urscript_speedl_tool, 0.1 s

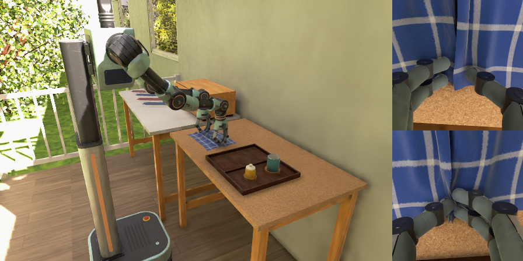R 136 660 1366, 4 100 2, 90 -5 44, 0, tips 0 -12 145, 12 2 146, -12 2 146. L 36 654 1542, 1 100 0, -90 1 -44, 19, tips 0 18 146, 12 -17 146, -12 -19 146. Base. Camera 677, -1 39 92, 100 2 0

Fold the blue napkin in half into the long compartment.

speedl(in_tool([0.000, 0.000, 0.000, 0.00, 0.00, 0.00]), a=5) # right
rq_move(254) # right
set_thumb([0.000, 0.000, 0.000]) # right
set_index([0.000, 0.000, 0.000]) # right
set_middle([0.000, 0.000, 0.000]) # right
speedl(in_tool([0.001, -0.014, -0.004, 0.00, 0.00, 0.00]), a=5) # left
rq_move(207) # left
set_thumb([0.000, 0.000, 0.000]) # left
set_index([0.000, 0.000, 0.000]) # left
set_middle([0.000, 0.000, 0.000]) # left
set_base([0.000, 0.000, 0.00])
